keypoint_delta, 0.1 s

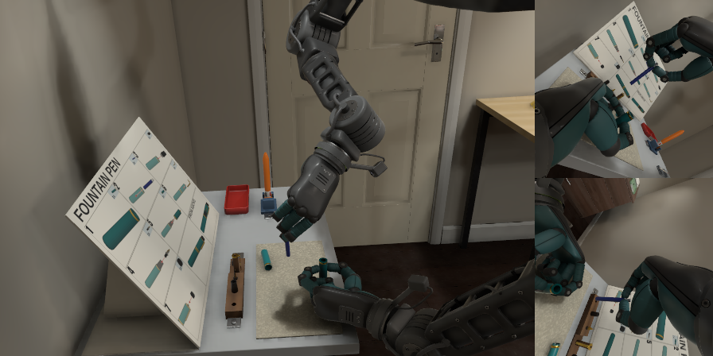R 1 415 629, -63 76 15, -23 0 -97, 0, tips 17 35 106, 19 53 108, 6 44 65, -10 42 57. L 69 508 657, -19 0 98, 98 -1 19, 3, tips 18 -34 106, 19 -59 107, 6 -45 63, -10 -43 56. Base. Camera 559, -2 44 90, 100 6 0

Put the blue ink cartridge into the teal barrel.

R548504510501500501500500501t501504499i500496497m500500500r500500500 L500501500496500499504500501t500495498i501504498m500500500r500500500 B500500500
